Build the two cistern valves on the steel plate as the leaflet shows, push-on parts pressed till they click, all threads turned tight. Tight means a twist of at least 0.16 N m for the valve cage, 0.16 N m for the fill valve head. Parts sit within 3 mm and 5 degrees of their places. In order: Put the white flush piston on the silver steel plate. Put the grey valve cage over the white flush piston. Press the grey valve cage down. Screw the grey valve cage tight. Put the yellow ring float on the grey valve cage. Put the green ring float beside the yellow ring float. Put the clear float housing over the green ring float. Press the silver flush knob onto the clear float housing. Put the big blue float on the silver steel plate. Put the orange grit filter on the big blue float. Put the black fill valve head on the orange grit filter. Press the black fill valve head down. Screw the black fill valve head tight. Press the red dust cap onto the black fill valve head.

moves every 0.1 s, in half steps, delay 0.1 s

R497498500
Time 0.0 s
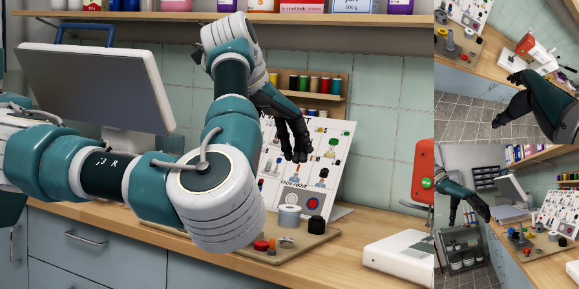C510 R521549497500600500579500561096t515488623i521606624m504606625r487607622l472604602e500544412

R496494501
R496480501e497482497
R496462501e497464494
R496450501e497454497
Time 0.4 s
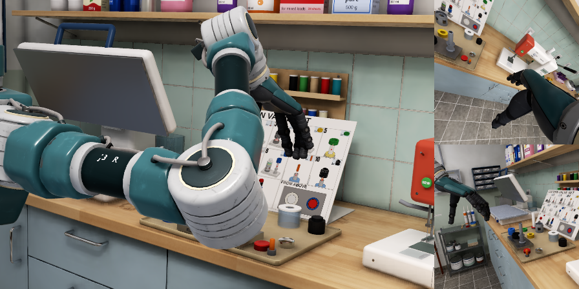C510 R521546497500600500579500561096t515488623i521606624m504606625r487607622l472604602e500543413

R497448500e499454499
R497452500e497454497
R497462500e493456490
R496478501e493472487
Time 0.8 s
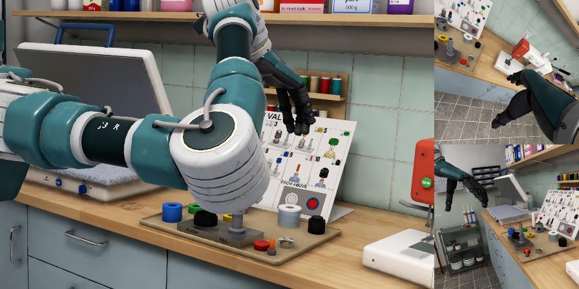C510 R521536497500600500579501561096t515488623i521606624m504606625r487607622l472604602e501533413

hold
hold
hold
hold
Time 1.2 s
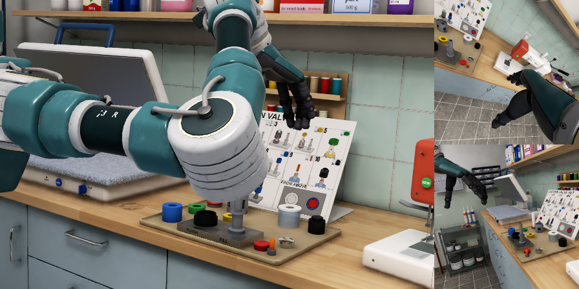C510 R521534497500600500579500561096t515488623i521606624m504606625r487607622l472604602e500529412

hold
B504500504
B513499513
B525498526
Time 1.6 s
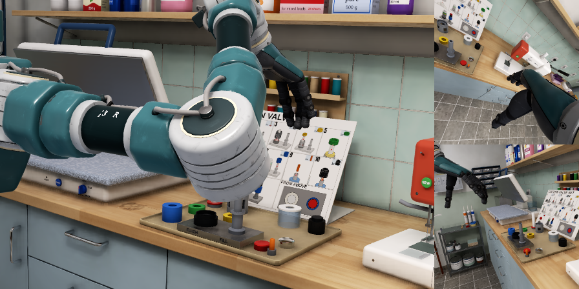C510 R521534498500600500579500562096t515488623i521606624m504606625r487607622l472604602e501529413

B536497539
B544497547
B547497550
B547497549
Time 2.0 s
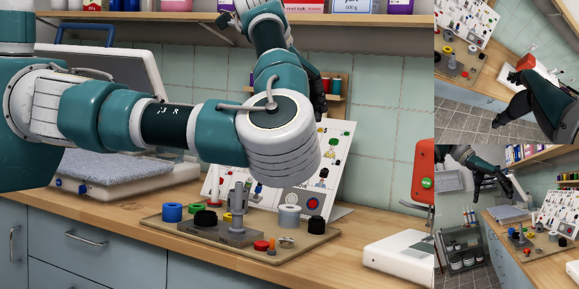C510 R534535527500600500569501572096t515488623i521606624m504606625r487607622l472604602e525529440

B542498545
B535498537
B524499526
B511499513
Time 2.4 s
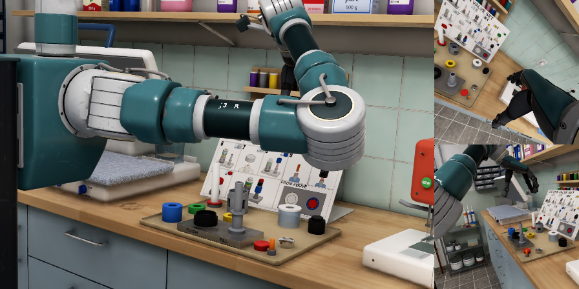C510 R541535551500600499561501579096t515488623i521606624m504606625r487607622l472604602e539529460

hold
hold
hold
hold
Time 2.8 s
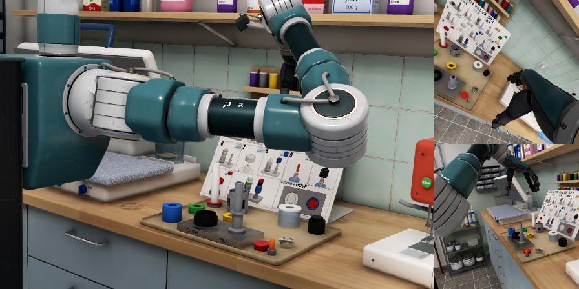C510 R540534552500600500560500580096t515488623i521606624m504606625r487607622l472604602e542529464

hold
hold
hold
hold
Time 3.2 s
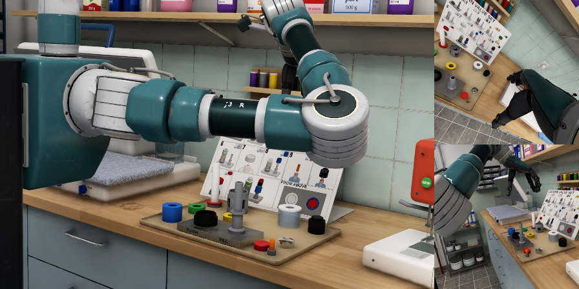C510 R541534553500600500560501580096t515488623i521606624m504606625r487607622l472604602e542529465

hold
hold
E491512
E473537
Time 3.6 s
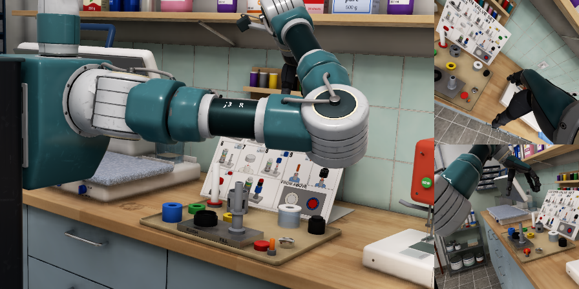C510 R541534553500600500560500580096t515488623i521606624m504606625r487607622l472604602e542529465

E453564
E443577
E450568
hold
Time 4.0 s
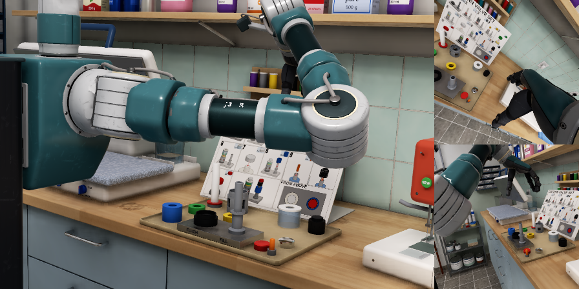C510 R541534553500600500560500580096t515488623i521606624m504606625r487607622l472604602e542529465

hold
hold
hold
hold
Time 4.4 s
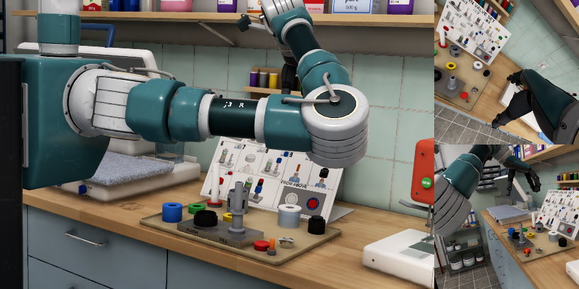C510 R541534553500600500560500580096t515488623i521606624m504606625r487607622l472604602e542529465

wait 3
Ri501500500r500495501
Rm501500500r500472499l501485506
Ri502500500m502500500r501440477l505454502
Rr502443452l507438477
Rr505469449l506455454
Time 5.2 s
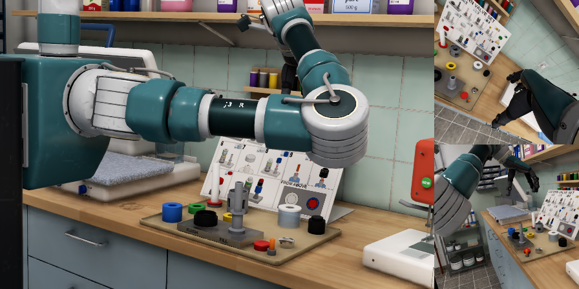C510 R541534553500600500560500580096t515488623i523605624m505606625r485556609l473569608e542529465

Rr502494470l504484459
Rr500500493
Rr500500498l501500497
R494502508t500504501i500493501m500496500r500500498l501500498
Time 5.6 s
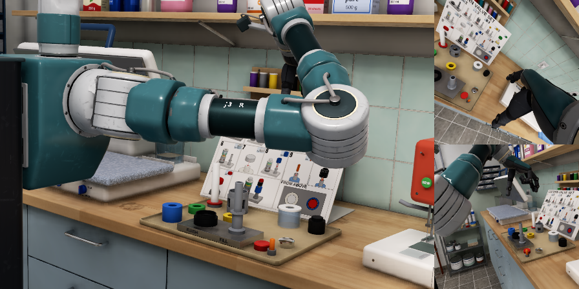C510 R541534553500600500560500580096t515488623i523606624m506606625r490540569l478539562e542529465

R484510529500504500500t500510501i500487501m500490500
R475520555500508500500t500511501i501486501m500488500
R466528577500512500500t500513500i501489500m500488500
R458534592500516500500t500512500i500489500m500488500
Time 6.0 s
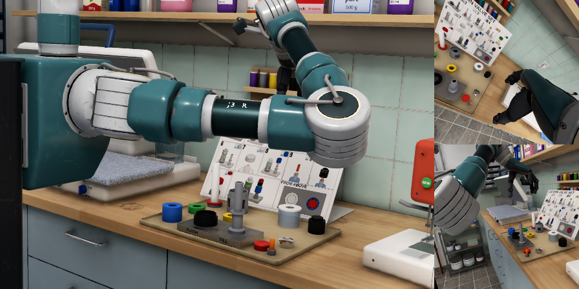C510 R538537559500600500563500578083t515497624i523593626m506597625r490540567l479539560e544530472

R452538601500520497500t500512500i500489500m500488500e509508616
R451538605500522497500t500513500i500489500m501488500e502488612
R452538606501524499500t500511500i500495500m501489500e495468605
R452540606501526499500t500503500i500496500m500495500
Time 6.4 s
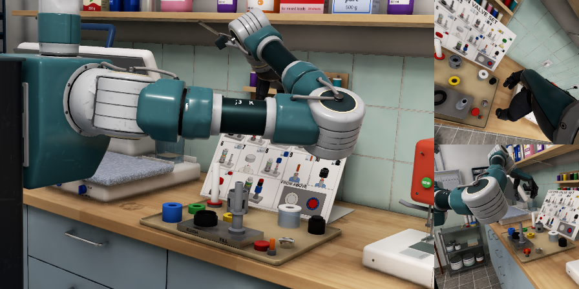C510 R529545580500600499573501569053t515512624i524579626m506582625r490540567l479539560e546531497

R452540606501528499500t500502500m500496500
R452540609501528501500i500497500r500500499l500500499
R454540608500528500500t500509499i499495499m500495499r500500498l500500498
R452540606501528499500t500502500i500500499m499500500r499500500l500500499
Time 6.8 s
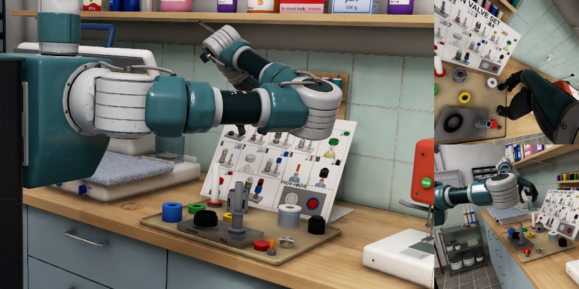C510 R520554603499600499585501552042t515517624i524575626m507575625r490540566l479539560e541529523

R451540605501528499500i500501500m500501500r500500501
R452540606501528499500l500500501
R452540606501526499500
R455538604501522499500
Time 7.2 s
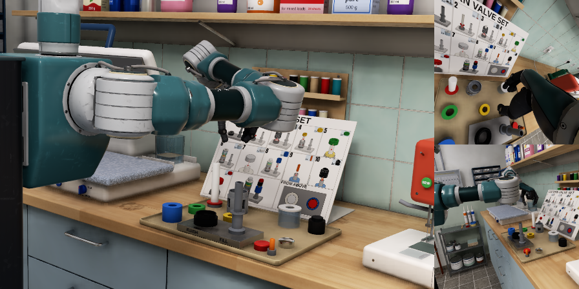C510 R510563627500600499594501533039t515520624i524574625m506574625r490540566l479539559e526530547

R457536597501518499500
R461532587503514500500
R469526571503510500500
R478516549503506500500
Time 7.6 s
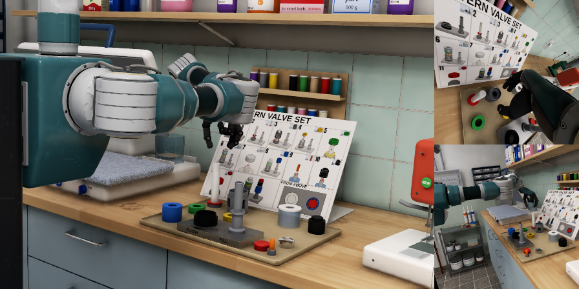C510 R501571648500600499598500519040t515520624i524574625m506574625r490540566l479539560e505531565

R490506521
Re491456503
R503500497
R501500499500500500500
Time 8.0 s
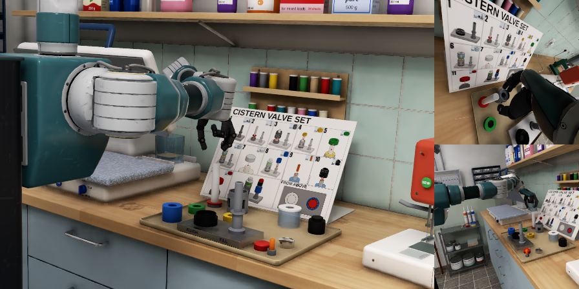C510 R498573655500600500599500517040t515520624i524574625m506574625r490540566l479539560e496530569

R499500499
hold
hold
hold
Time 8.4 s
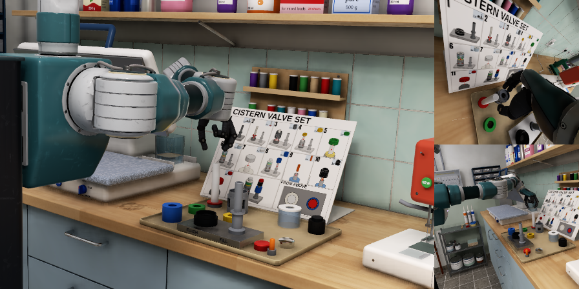C510 R499573655500600500599500517040t515520624i524574625m506574625r490540566l479539560e496530569

R499498496
R496498496
hold
hold
hold
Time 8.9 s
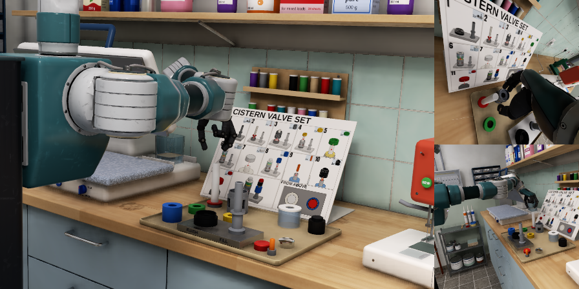C510 R498573654500600500599500517040t515520624i524574625m506574625r490540566l479539560e496530569

R501516501t500503500i500497500m500497500
R503532506t500508499m500497499r500500499l500500499e490502504
R503538506t500502500i500498500m500498500l501500500
R503534506t500506499i500497499m500497499
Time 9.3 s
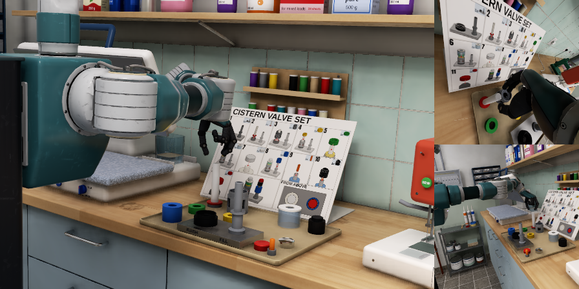C510 R499578655500600500599500517032t515524624i524571625m506572625r490540566l479539559e496531570

R500542503t500498501i500499500m500499501
R499548499t500498500
R499548499
R500538497t500499500
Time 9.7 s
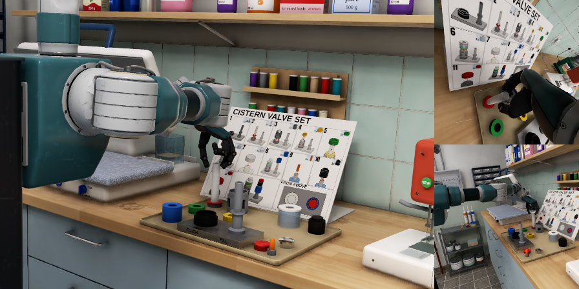C510 R499587656500600499599500517032t515523624i524570625m506571626r490540566l479539559e494535570

R497522497
hold
hold
hold
hold
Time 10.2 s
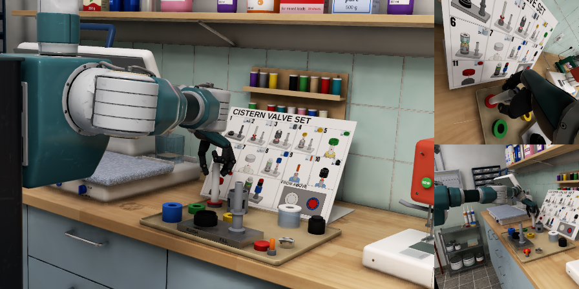C510 R499591656500600500599500517033t515523624i524570625m506571626r490540566l479539559e494537570

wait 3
R499498499t500505500i500495500m500494500
hold
Rt500505500i500495500m500494500
Rt500504500i500495500m500494500
Rt500504500i500495500m500494500
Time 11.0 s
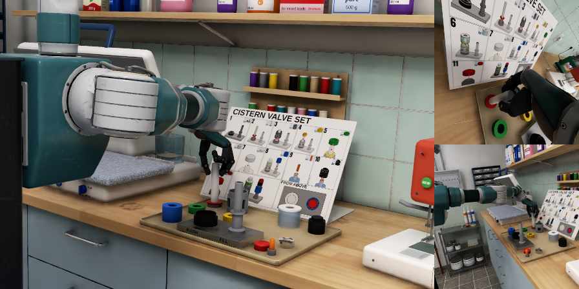C510 R499591656500600500599500517020t515529624i524564625m506563626r490540566l479539559e493537570

Rt500504500i500495500m500494500
Rt500499500i500495500m500500499
Ri500494500m500500499
Rt500506498i500498499m500495498
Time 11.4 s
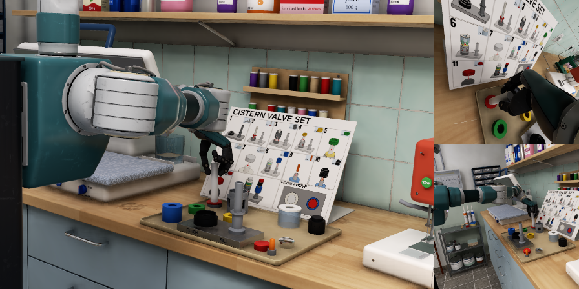C510 R499591656500600500599500517018t515528625i524559626m507562626r490540566l479539559e493537570

Rt501515496i499497498m499492497r500501498l500501498
Rt502519495i499495498m499491497r500500497l500500497
Rt501517496i499494498
R497484497501498499500r500500497l500500498
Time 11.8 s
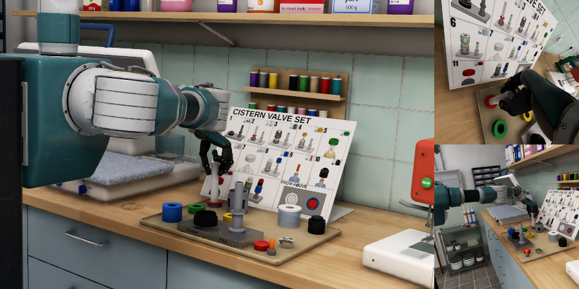C510 R499591656500600500599500517014t515531624i524559625m506560626r491540563l479539557e493537570

R497456497501492499500t501514496m500490496r500500497l501501498
R498436483500482500500l501501498
R495432455500474500500r500500497l500501498
R496446429500468500500t501516495l500500498e597462446
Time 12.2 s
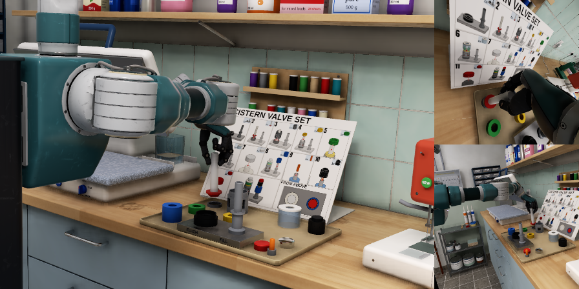C510 R499580653501600500596499528014t515530625i524559625m507560626r491540560l479540554e503532566

R492472408499462501500t501518494i498492497m499489495r499501497l500500498
R490492394499458501500t502520494i498491497m499488495l500501498
R487502382499456501500t502521493
R487504374499452501500r500501499l500501499
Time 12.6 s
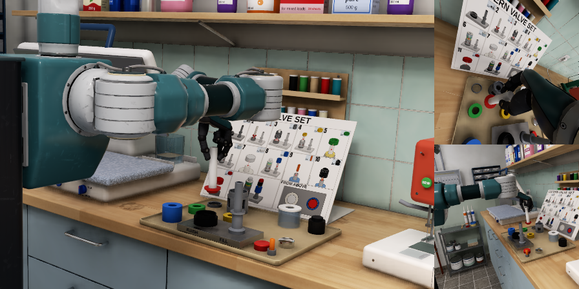C510 R498576634501600501586499552014t515531625i524559625m506560626r490541557l479541552e520528553

R486504375497454500500
R484504382497462500500
R485504403499472501500m500488494r500501499
R489504425499480501500
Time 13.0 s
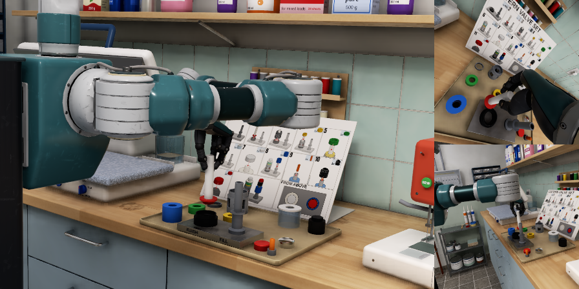C510 R495577608501600501566499575013t515531624i524559625m506560626r490542557l478542551e536528532

R492502457
R496500484497496500500t501518494i498492497m499489495r499501499
Rt501516495i498493497
Rt501515496i498494498m499490496
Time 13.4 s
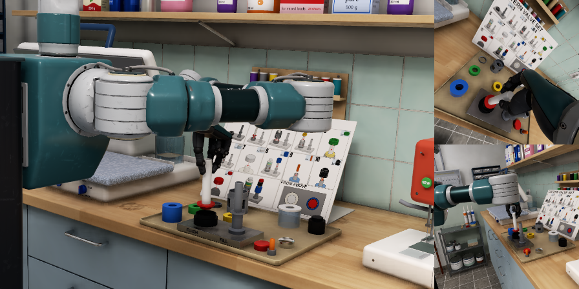C510 R495577601500600500561499579014t515531625i524558625m507560626r490543556l478542551e540528524

hold
hold
R497508497494500500500
R499516496492500500500
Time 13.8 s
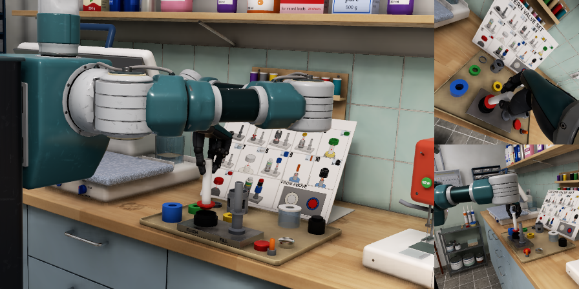C510 R495577601500600500561500579014t515530625i523559625m507560626r489543556l478542551e540528524

R499516496
R499512499499500499500
R499514499
R497518500
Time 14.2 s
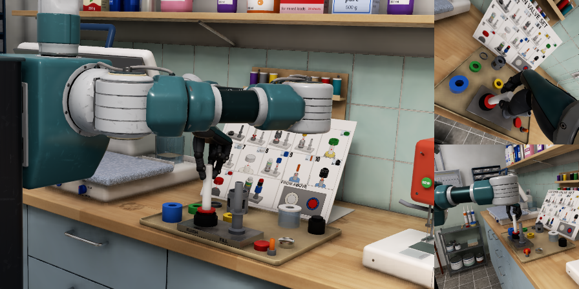C510 R495581600501600496561503579014t515530625i523559625m507560626r489543556l478542551e540529524

R497520500
R497520500
R497512500
Rt501516495m499490495
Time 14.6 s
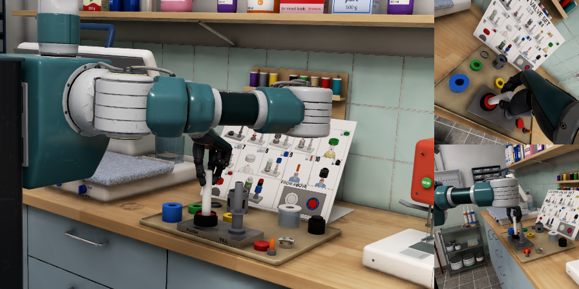C510 R495584600501600497561502579014t515530625i523559625m507560626r489543556l478542551e540531524

Rt501518494i499493497m499489495
Rt501520493i499492497m499488494
Rt501516495i499494498m499491496
Rt500505499i499498500m500497499
R497504497t500499500i500501500m500501500
R497502497t500499500i500502500m500501500
R497496497500502500500t500498500i500502500m500502500
R496472498501506499500t500498500i500503500m500502500
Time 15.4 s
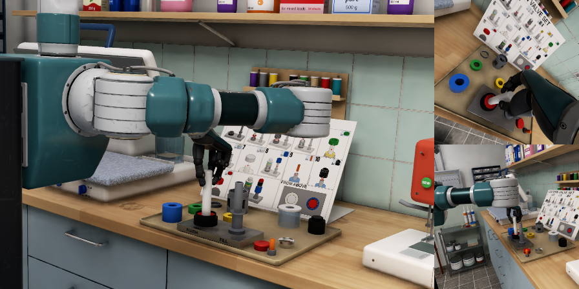C510 R495585600501600497561502579017t515529625i524560625m506561626r489543556l478542551e540531524

R496442498503512500500t500495500i500507500m500507500r500499501l500499501
R497414500506522500500t500491500i500512500m500511500r500499502l500498504
R500402508506530500500t500487500i500515500m500515500r500500505l500499503
R513432540503538500500t500484500i500516500m500516500r500499504l501499505
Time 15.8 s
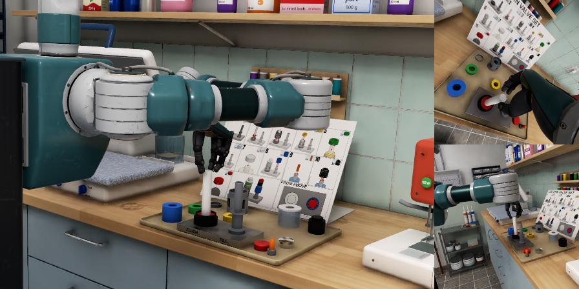C510 R496571600500600500570500571034t515521625i524570625m506571626r490542557l478540554e539523527

R530480571500544500500t500483500i500517500m500516500r500499506l501499504
R539530590500550500500t500490500r500499505l501499504
R540562594500552500500r500499504
R542576593501550499500r500500502
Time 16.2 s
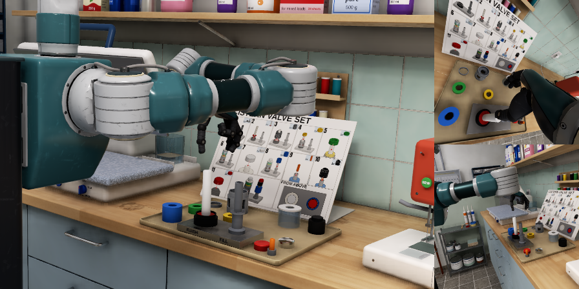C510 R501568613500600500588501548069t515504625i524588626m506588626r490541564l478539558e533523537

R542578590501548499500
R538574586501542499500
R535568580501534499500
R530556566503524497500
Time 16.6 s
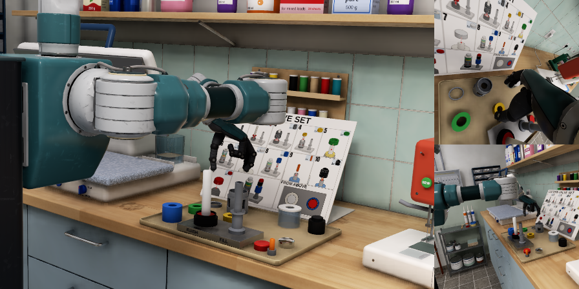C510 R510584633499600499599501515071t515504625i524590625m506589626r490540566l479539559e520531553

R523544550503516497500
R512524527501508499500
hold
hold
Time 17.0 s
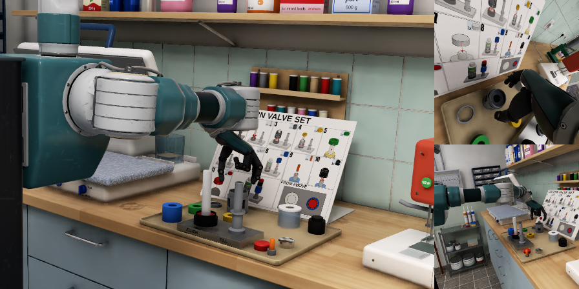C510 R515593644499600500600501501071t515504625i524590625m506589626r490540566l479539559e509535562

hold
hold
hold
R497500500
R496500501
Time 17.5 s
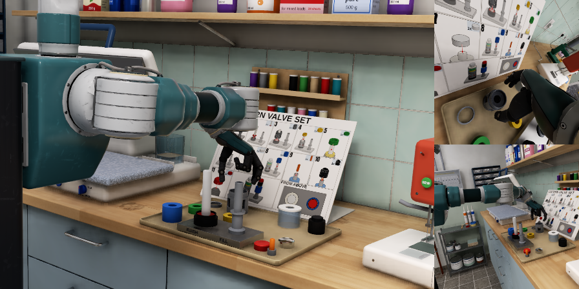C510 R515593644500600500600500501071t515504625i524590625m506589626r490540566l479539559e509535562

hold
R497500500
hold
hold
R499516496t500503500i500496500m500497500
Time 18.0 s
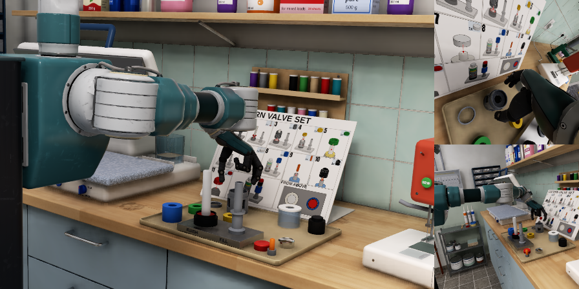C510 R515593645500600500600500502071t515504625i524590625m506589626r490540566l479539559e508536562

R500534494
R500538497t500499500i499500500m500500499
R499530499t500505500i500498500m500497499
R496516498t500501500i500499500m500499500
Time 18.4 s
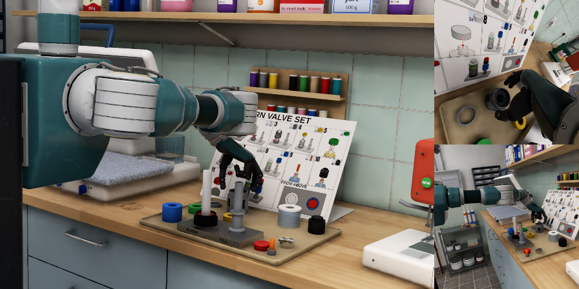C510 R516599644500600500600500501066t515506625i524587625m506587625r490540566l479539559e508538562

Rt500503500i500498500m500498500
Rt500499499i500501500m500501500
Ri500501500
Rt500499500
hold
R499498499
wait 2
R497498497t500504500i500495500m500495500
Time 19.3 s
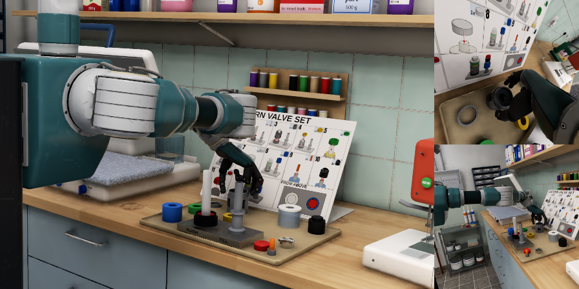C510 R516601644500600500600500502065t515507625i524587625m506587625r490540566l479539559e508540562

hold
Rt500504500i500495500m500495500
Rt500504500i500495500m500495500
Rt500504500i500495500m500495500
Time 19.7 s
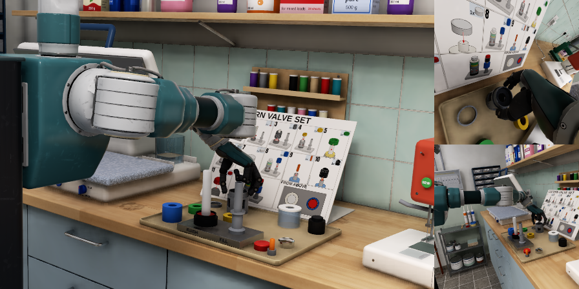C510 R516601644500600500600500501055t515511625i524581625m506581625r490540566l479539559e508539562

Rt500504500i500495500m500495500
Rt500504500i500495500m500495500
Rt500502500i500499500m500499500
Rt500509499i500497499m500498499r500500499l500500499
Rt501515498i499494499m500495499r500500497l501500497
R497484497499494499500t501516498i499493499m500493499
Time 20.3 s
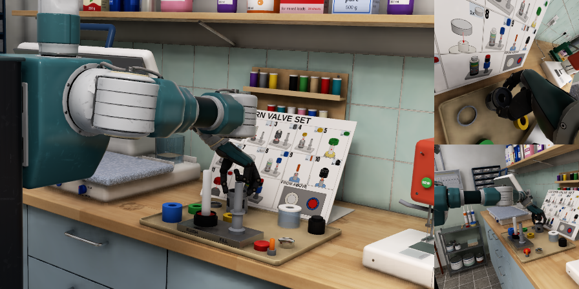C510 R516601644500600500600500502047t515514625i524577625m506577625r490540565l478539559e508539562

R496454496500482497500t501517497i499491499m500491498r500500497l501501497e521484488
R489430483501464499500i499490499r500500497
R480420459500446500500l500500498
R470418437499432501500r500501497l500500498
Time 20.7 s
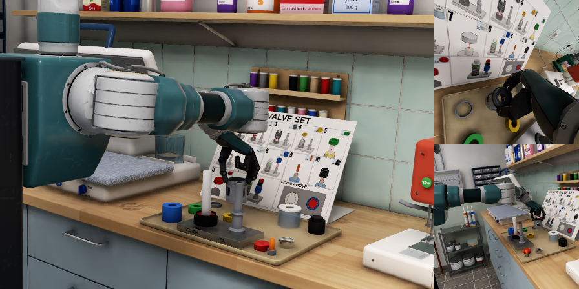C510 R514591642501600500598499521046t515515624i524577625m506576625r490540561l479540555e514536558

R462420426499420501500
R458424421499412501500r500501497l500501498
R458428421499408501500
R458428424499408501500
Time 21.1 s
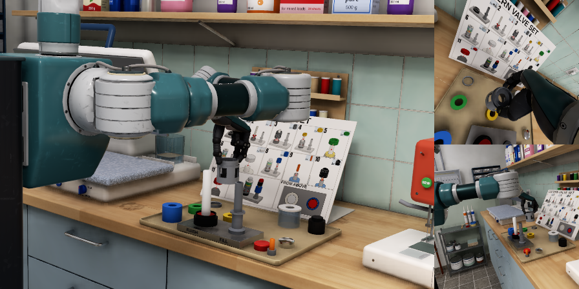C510 R507574626500600500569500572046t515515624i523576626m506576625r490541558l478540553e532526539

R458426421499408501500r500501498l500501499
R457426420500410500500
R455428416500416500500
R458452424499428501500
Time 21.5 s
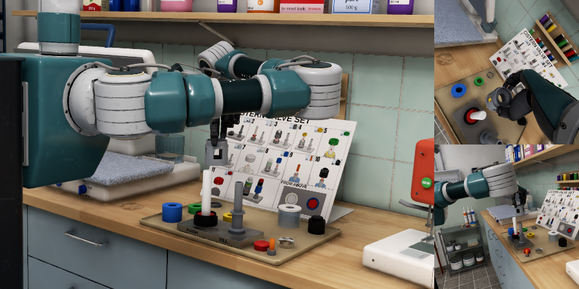C510 R498557606501600501503499600046t515515624i523576626m506576625r490542556l478541551e543520513

R473504454499448501500
R486538483499468501500
R494530497
R497508500499496501500
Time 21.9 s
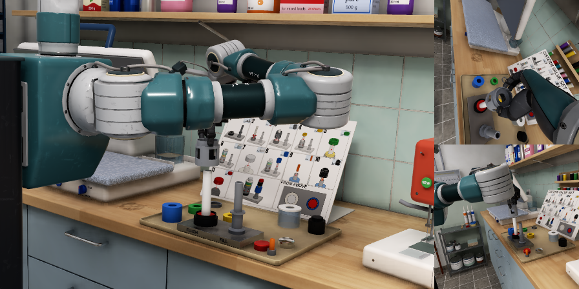C510 R494560600501600500477500597046t515515624i523576626m506576625r490542556l478541551e545523508

R496500498
hold
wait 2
R496500501
hold
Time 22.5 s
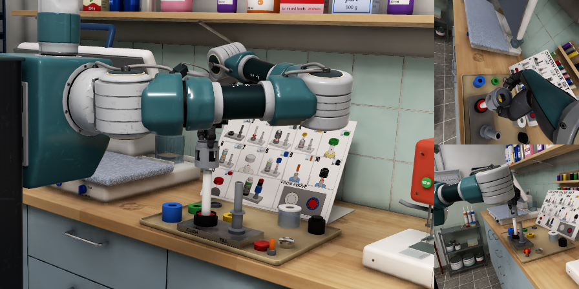C510 R494560600500600500476500597046t515515624i523576626m506576625r490542556l478541551e545523508

hold
hold
R501526499501500501500
R504552499
